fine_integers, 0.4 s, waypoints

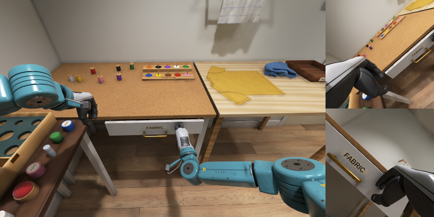R 654 -73 722, 76 6 -64, 64 5 77, 24, tips 15 27 124, 21 66 125, 4 67 126. L 553 246 913, 0 0 -100, -100 -5 0, 23, tips 15 -28 124, 21 -66 125, 4 -66 126. Base. Head 0 40. Camera 201 0 1260, 76 0 -64, 0 -100 0
65426,-7254,72159,16439,17742,8270,2430,1487,2729,12422,2110,6634,12536,398,6684,12554,55345,24604,91262,22740,-21665,35,2348,1498,-2755,12431,2073,-6595,12532,384,-6612,12563,0,0,0,4,7005

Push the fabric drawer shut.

67465,-7201,72139,16449,17768,8263,2510,1473,2662,12444,2089,6667,12499,386,6905,12614,55347,24594,91210,22734,-21662,30,2417,1490,-2740,12431,2070,-6610,12534,382,-6602,12564,13,8,0,8,7005
